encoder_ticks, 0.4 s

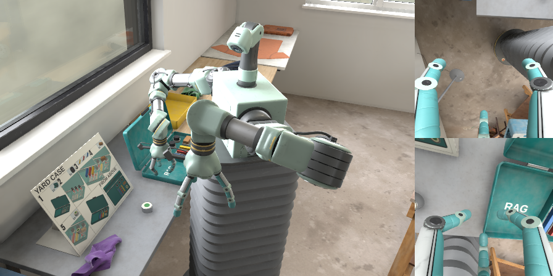R joints 65 59 -106 135 -153 94 17, 283 -271 91, -3 -7 -100, -79 -61 7, 54, tips 0 -35 146, 30 18 146, -31 17 147. L joints 2 111 23 134 -95 112 -78, 270 363 448, 0 0 -100, 0 -100 0, 142, tips 0 82 147, 71 -41 147, -71 -41 147. Torso joints 492. Base. Camera 470 1083 1079, -24 -82 -52, -97 26 4
2786,2714,846,3579,302,3118,2240,54,0,-35,146,30,18,146,-31,17,147,2069,3308,2308,3572,969,3327,1159,142,0,82,147,71,-41,147,-71,-41,147,492,0,0,2048

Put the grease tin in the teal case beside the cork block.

2804,2475,921,3420,387,3188,2335,55,0,-35,146,30,18,146,-31,17,147,2072,3307,2308,3573,969,3328,1158,142,0,82,147,71,-41,147,-71,-41,147,492,0,0,2048
